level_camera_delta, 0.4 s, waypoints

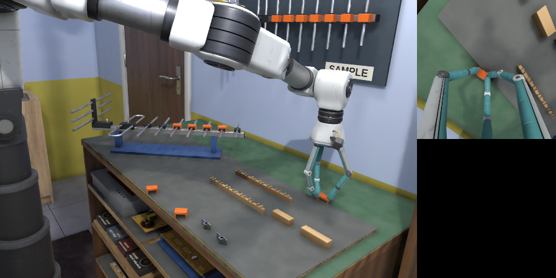R 309 426 828, 0 100 0, -85 0 53, 16, tips 0 -27 200, 5 6 199, -6 6 200. Base. Camera 453, 1 32 95, 100 -2 0

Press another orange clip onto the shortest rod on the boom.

R499501501500500500496t500515495i489481492m513481491 B500500500
